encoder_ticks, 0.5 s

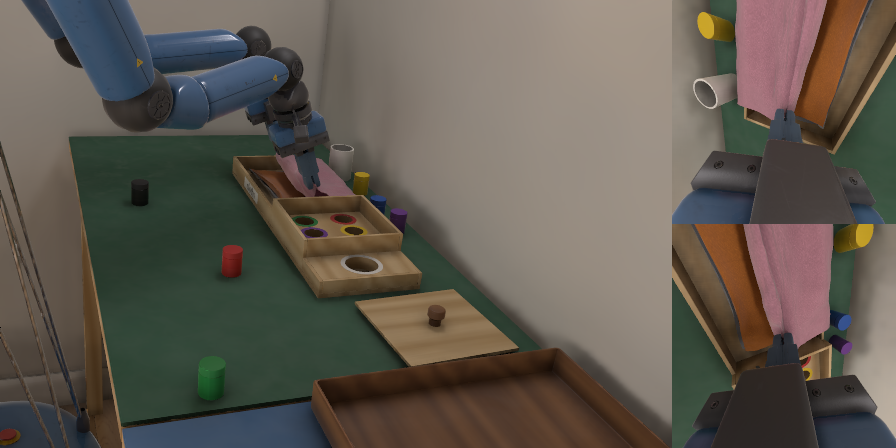R joints -20 22 76 -11 -81 -57, 613 -64 70, 33 -8 -94, 92 -21 34, 3. L joints -8 26 70 2 -76 -95, 658 131 69, 33 -8 -94, -92 21 -34, 3. Torso joints 699. Base. Camera -139 -1181 563, 54 74 -39, 83 -55 11
1818,2298,2913,1925,1122,1402,3,1961,2338,2849,2071,1180,963,3,699,0,0,2048

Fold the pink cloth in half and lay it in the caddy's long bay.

1799,2260,2931,1918,1138,1426,5,1964,2290,2885,2070,1194,961,5,699,0,0,2048
